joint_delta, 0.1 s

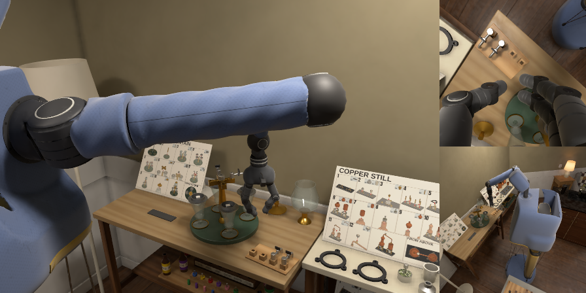R joints 108 72 -125 113 -72 -2 17, 609 -533 195, 0 1 -100, -39 92 1, 19, tips 0 -21 177, 15 20 178, -15 20 178. Torso joints 904. Base. Camera -540 -864 891, 87 36 -35, 36 -93 -6

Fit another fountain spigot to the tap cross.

R473545494494518471528501t500501500i500501500m500500500 B500500500
